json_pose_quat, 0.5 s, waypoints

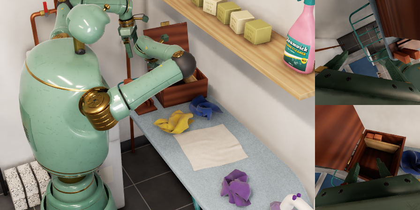R 485 107 1030, 58 33 -74, 50 -87 0, 49. L 418 310 1031, 14 -11 -98, -57 -82 0, 110. Base. Camera -237 -1411 2016, 33 74 -58, 91 -42 -1
{"right": {"position": [0.485, 0.107, 1.030], "rotation": [0.092, -0.902, -0.240, -0.347], "gripper": 0.049}, "left": {"position": [0.418, 0.310, 1.031], "rotation": [0.029, 0.950, -0.299, 0.084], "gripper": 0.110}, "base": [0.000, 0.000, 0.000]}

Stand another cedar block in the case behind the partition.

{"right": {"position": [0.418, 0.117, 1.028], "rotation": [0.188, -0.800, -0.483, -0.304]}}
